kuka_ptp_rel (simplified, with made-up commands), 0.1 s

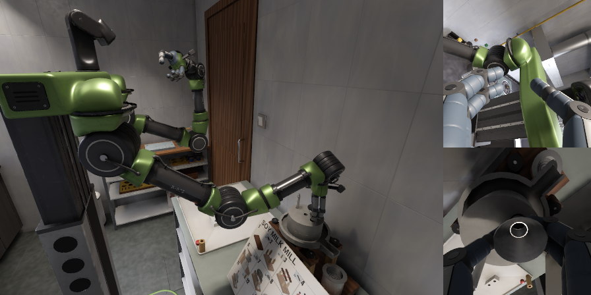R joints 12 48 68 33 -97 123, 735 -307 282, -2 -5 -100, -59 -81 5, 24, tips 0 -20 144, 12 20 145, -12 21 146. L joints 0 57 127 142 -64 148, 280 43 808, -51 -84 -19, -55 14 82, 34, tips 0 26 145, 12 -25 147, -12 -25 147. Torso joints 679. Base. Camera 155 -781 805, 35 86 -36, 92 -38 -1

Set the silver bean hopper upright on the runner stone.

R: PTP_REL {A1 0.02, A2 -0.11, A3 -0.35, A4 -0.02, A5 0.36, A6 -0.27}
R: GRIP(8.9)
